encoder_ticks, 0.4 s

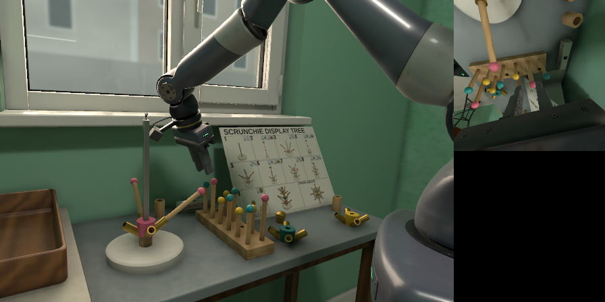R joints 6 57 64 -27 66 116, 593 -147 176, -12 -40 -91, 94 -34 3, 27. Torso joints 528. Camera 178 499 357, 47 -87 -17, -87 -48 5
2115,2694,2777,1746,2801,3373,27,528

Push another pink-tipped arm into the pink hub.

2103,2735,2773,1623,2822,3394,27,528
